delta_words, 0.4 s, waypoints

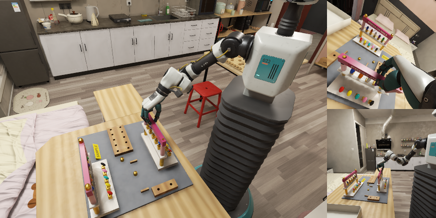R -27 593 662, 3 100 -9, -92 -1 -40, 13, tips 15 31 124, 24 59 125, 6 59 125, -10 43 56, -22 42 51. Base. Camera 801, 3 62 79, 100 -5 0

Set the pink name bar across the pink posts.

R right 1 down 2 tipaway 0 open 2t500498500i500502500m500502500r500499500l501500500 B500500500
